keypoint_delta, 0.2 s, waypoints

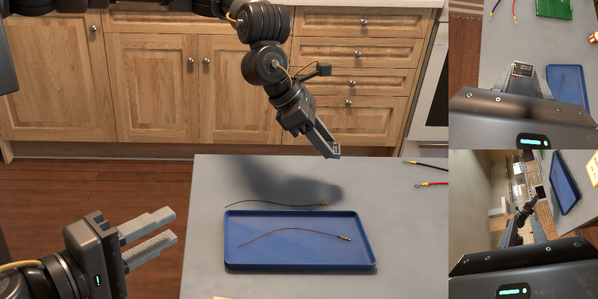R -70 398 427, 77 0 64, 0 100 0, 30. L 216 475 758, 65 75 -14, -20 0 -98, 44. Camera 582, 1 54 84, 100 -2 0

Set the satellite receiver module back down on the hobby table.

R500500500500500499500500499 L521532513513501534491501517
